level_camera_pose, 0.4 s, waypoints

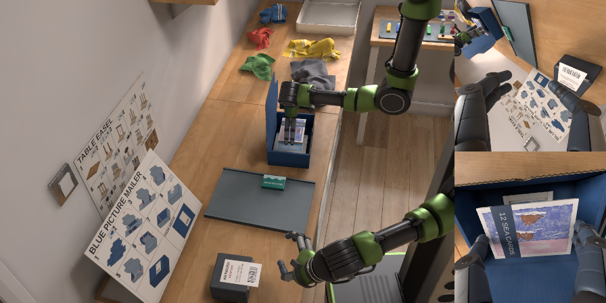R 146 1126 1263, 0 100 0, -22 0 -97, 126, tips 0 -77 144, 12 74 146, -12 74 146. L 66 1017 641, -35 53 78, -46 63 -63, 59, tips 0 38 146, 12 -38 147, -12 -38 146. Base. Camera 1221, -7 70 72, 100 10 0
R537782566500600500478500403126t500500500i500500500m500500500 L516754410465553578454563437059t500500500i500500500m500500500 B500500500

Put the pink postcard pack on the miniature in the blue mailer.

R537795566500600500478500403120t500523507i500482505m500483505 Li500499500
